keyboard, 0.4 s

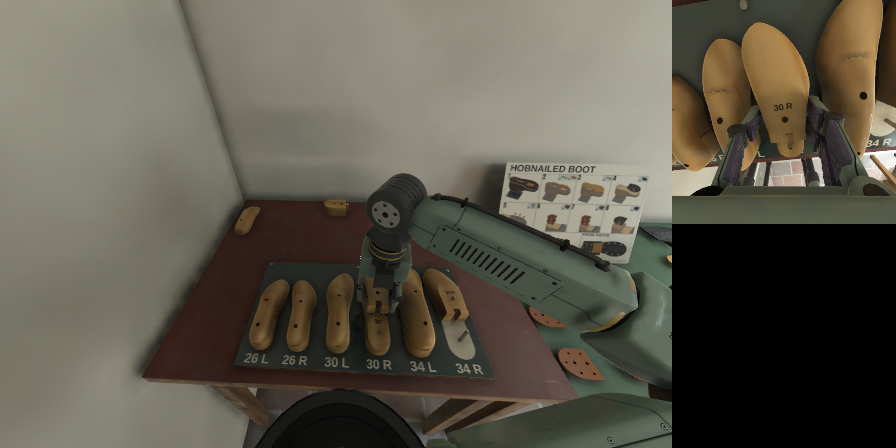R 87 440 271, 0 100 0, 98 0 -18, 55. Base. Camera 1351, 0 65 76, 100 0 0

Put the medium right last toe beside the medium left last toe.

> f5 x9
